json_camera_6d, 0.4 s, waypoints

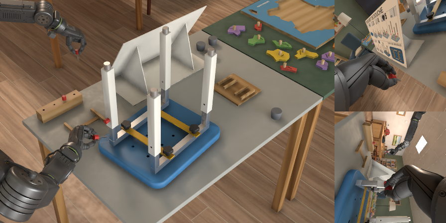R -230 83 1494, 67 0 74, -43 -82 38, 6, tips 12 27 104, 20 43 106, 6 50 105, -8 36 47, -18 35 43. L -346 -233 1839, 0 75 66, -94 23 -26, 8, tips 13 -27 104, 20 -46 105, 5 -49 105, -9 -36 47, -18 -35 43. Base. Camera 1203, 1 -75 -66
{"right": {"position": [-0.230, 0.083, 1.494], "rotation": [-0.608, 0.573, 0.550, -0.428, -0.819, 0.382], "gripper": 0.006, "thumb": [0.012, 0.027, 0.104], "index": [0.020, 0.043, 0.106], "middle": [0.006, 0.050, 0.105], "ring": [-0.008, 0.036, 0.047], "little": [-0.018, 0.035, 0.043]}, "left": {"position": [-0.346, -0.233, 1.839], "rotation": [0.348, 0.621, -0.703, -0.937, 0.230, -0.261], "gripper": 0.008, "thumb": [0.013, -0.027, 0.104], "index": [0.020, -0.046, 0.105], "middle": [0.005, -0.049, 0.105], "ring": [-0.009, -0.036, 0.047], "little": [-0.018, -0.035, 0.043]}, "base": [0.000, 0.000, 0.000]}

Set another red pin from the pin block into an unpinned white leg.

{"right": {"position": [-0.110, 0.147, 1.431], "rotation": [-0.240, 0.619, 0.748, -0.713, -0.635, 0.297], "gripper": 0.000, "thumb": [0.013, 0.042, 0.100], "index": [0.018, 0.038, 0.103], "middle": [0.005, 0.041, 0.100], "ring": [-0.009, 0.037, 0.047], "little": [-0.018, 0.034, 0.044]}, "left": {"position": [-0.346, -0.233, 1.839], "rotation": [0.348, 0.621, -0.702, -0.937, 0.230, -0.261], "gripper": 0.000, "thumb": [0.013, -0.036, 0.101], "index": [0.019, -0.044, 0.104], "middle": [0.005, -0.043, 0.102], "ring": [-0.009, -0.035, 0.047], "little": [-0.018, -0.035, 0.043]}, "base": [0.000, 0.000, 0.000]}
